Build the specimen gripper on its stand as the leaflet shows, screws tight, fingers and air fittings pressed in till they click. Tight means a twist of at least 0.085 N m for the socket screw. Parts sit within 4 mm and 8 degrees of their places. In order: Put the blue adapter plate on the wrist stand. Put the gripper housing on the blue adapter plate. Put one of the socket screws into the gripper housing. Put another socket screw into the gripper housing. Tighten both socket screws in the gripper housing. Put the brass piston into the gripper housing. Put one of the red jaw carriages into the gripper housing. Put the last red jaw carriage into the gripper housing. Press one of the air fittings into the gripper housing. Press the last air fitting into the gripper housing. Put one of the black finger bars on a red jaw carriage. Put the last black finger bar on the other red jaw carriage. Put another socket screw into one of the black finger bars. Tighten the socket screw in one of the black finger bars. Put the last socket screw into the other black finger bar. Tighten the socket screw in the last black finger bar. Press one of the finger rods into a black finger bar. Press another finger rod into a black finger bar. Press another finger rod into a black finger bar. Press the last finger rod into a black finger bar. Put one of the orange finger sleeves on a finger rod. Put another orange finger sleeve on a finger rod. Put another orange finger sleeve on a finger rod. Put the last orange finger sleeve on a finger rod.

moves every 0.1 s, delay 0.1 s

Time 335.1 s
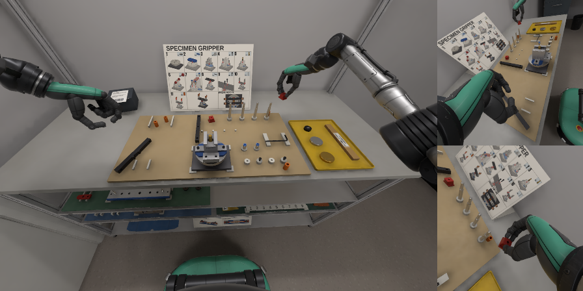C548 R570573395498600506443494582014t515532624i523562625m506561625r490542556l478542551e590542293 L423568329526594477433500425004t518467606i518439608m507457574r490460566l478460559e376544245 E497540

R466489467499485501500
R462499461499483501500e520511485
R461501460499482501500e516508487
R461501460499482501500
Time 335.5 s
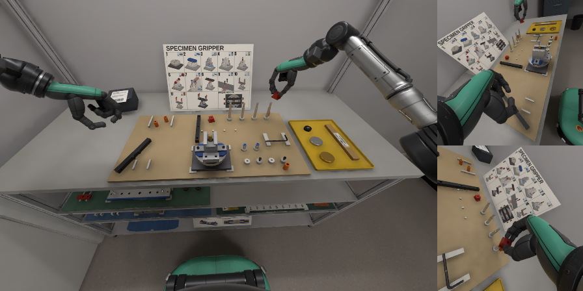C548 R555568381497600505426494567014t515532624i523562625m506561625r490542556l478542551e597544288 L423568329526594477433500425004t518467606i518439608m507457574r490460566l478460559e376544245 E497540

R460500461499482501500
R460501461499482500500
R460501461498482500500
R460500461498482501500
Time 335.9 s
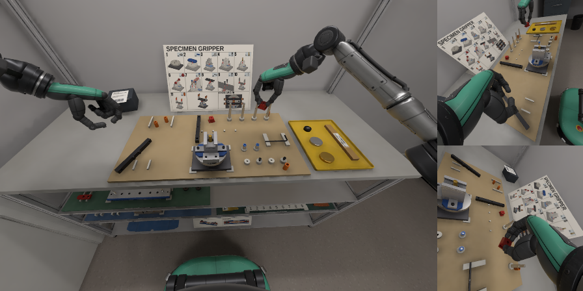C548 R539569364496600503411495546014t515532624i523562625m506561625r490542556l478542551e601547284 L423568329526594477433500425004t518467606i518439608m507457574r490460566l478460559e376544245 E497540

R460500461499482501500t502529487r500501500
R460501461499482501500e496504502
R460501461499483501500
R460500461499483501500
